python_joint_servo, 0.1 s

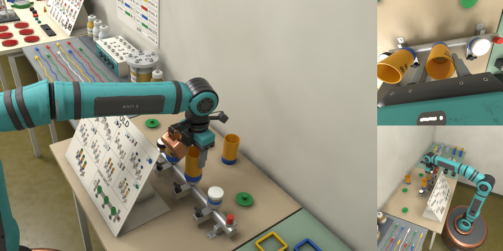R joints 60 0 97 0 83 161, 360 -523 166, 0 0 -100, -66 -75 0, 57. Base. Camera -437 -614 901, 79 12 -61, 19 -98 5
arm.servo_j([1.050, 0.007, 1.687, -0.002, 1.441, 2.808])
arm.gripper.move(0.057)
base.move(0.000, 0.000, 0.000)

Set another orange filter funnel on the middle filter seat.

arm.servo_j([1.048, 0.008, 1.687, -0.002, 1.442, 2.894])
arm.gripper.move(0.068)
